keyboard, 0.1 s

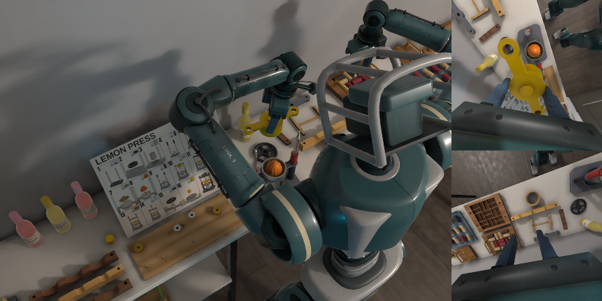R 413 991 1027, 1 100 -1, -89 0 -45, 40. L 121 977 811, -16 99 1, -12 -1 -99, 66. Base. Camera 1321, -1 81 58, 100 1 0

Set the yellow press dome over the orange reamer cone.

L> x10 B -1 0 0.0
